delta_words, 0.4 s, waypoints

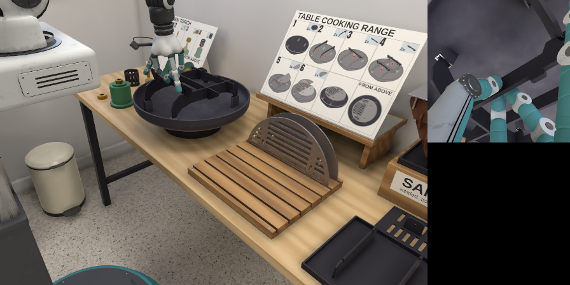R -142 390 1028, 5 100 4, 76 -6 65, 2, tips 0 -7 146, 100 -32 140, 5 8 147, -6 8 147, -99 -32 140. Base. Camera 568, 1 53 85, 100 -1 0

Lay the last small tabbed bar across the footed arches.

R down 10 away 1 tipaway 0 open 6t500520486i500500500m487481484r511485488l498500499 B500500500
